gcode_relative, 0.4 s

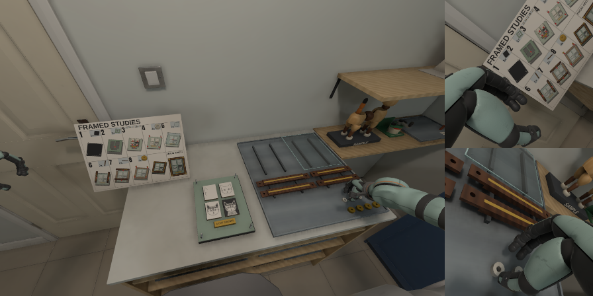R 342 -600 47, 0 0 -100, 87 -50 0, 26, tips 13 20 104, 20 59 106, 5 58 105. L 440 446 312, 0 0 -100, -97 25 0, 30, tips 12 -18 104, 17 -61 105, 4 -61 105. Base. Head -12 42. Camera 82 -17 667, 71 -15 -69, -20 -98 0

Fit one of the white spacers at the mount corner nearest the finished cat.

T1 G91 G1 X0.2 Y-1.3 Z-11.2 A-0.1 B-0.4 C-0.5 S26.1
T2 G91 G1 X0.0 Y0.0 Z0.0 A0.0 B0.0 C0.0 S30.7
